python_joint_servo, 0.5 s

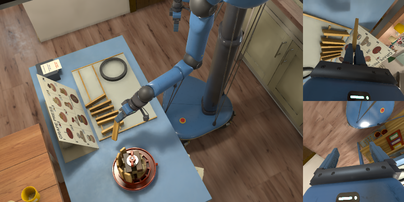R joints 0 -43 132 0 -89 0, 176 -215 909, 0 0 -100, 0 100 0, 94. L joints 46 -4 105 18 -63 -92, 447 508 960, 62 25 -74, 46 65 61, 10. Torso joints 802. Base. Camera 206 1213 2355, 5 -51 -86, -100 -7 -2
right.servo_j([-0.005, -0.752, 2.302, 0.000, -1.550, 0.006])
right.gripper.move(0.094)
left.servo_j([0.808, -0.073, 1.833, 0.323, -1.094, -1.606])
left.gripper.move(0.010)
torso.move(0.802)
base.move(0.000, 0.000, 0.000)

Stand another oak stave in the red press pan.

right.servo_j([-0.002, -0.752, 2.302, 0.000, -1.550, 0.003])
left.servo_j([1.063, 0.114, 1.720, 0.433, -1.352, -1.050])
left.gripper.move(0.000)
